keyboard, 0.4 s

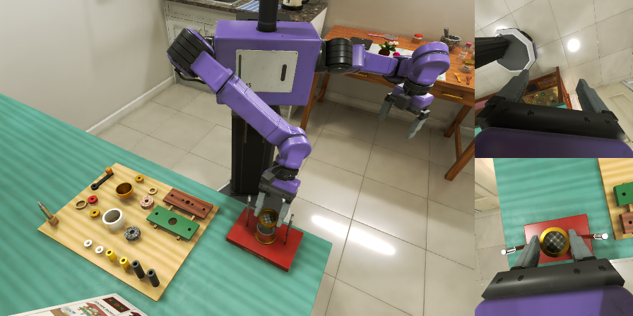R 100 626 426, -24 87 -43, -88 0 48, 57. L 510 502 685, 0 100 0, 50 0 -87, 94. Base. Camera 1553, 1 69 72, 100 -2 0

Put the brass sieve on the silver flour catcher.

R> f7 x10
